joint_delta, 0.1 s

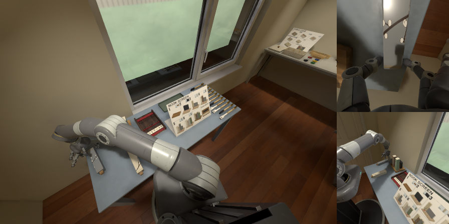R joints -50 74 19 48 -41 72 -71, 454 625 31, 0 0 -100, -46 89 0, 58, tips 0 -42 176, 30 125 157, 0 39 178, -30 125 157. Torso joints 770. Base. Camera 14 138 873, 61 -16 -78, -25 -97 0

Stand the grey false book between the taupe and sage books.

R500502500498500500500481t500512500i500500500m500488500r500499500 B500500500
